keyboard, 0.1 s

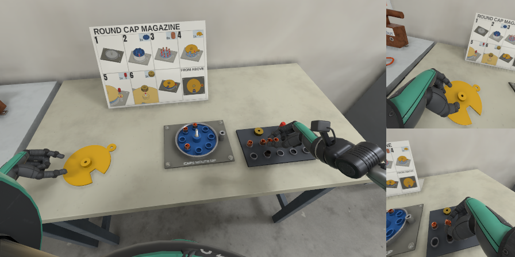R 242 464 330, -61 76 24, 36 0 93, 4, tips 15 33 124, 16 58 125, 7 44 67, -10 40 58, -21 40 53. L -391 468 253, 61 70 37, 52 -1 -85, 27, tips 15 -18 125, 15 -76 126, 6 -43 74, -10 -40 66, -21 -39 60. Base. Head 13 49. Camera 532, -1 77 63, 100 1 0

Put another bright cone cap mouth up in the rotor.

R> a21 r1 w9 q1 x4 middle 0 0 -1 little 0 0 -1 L> x1
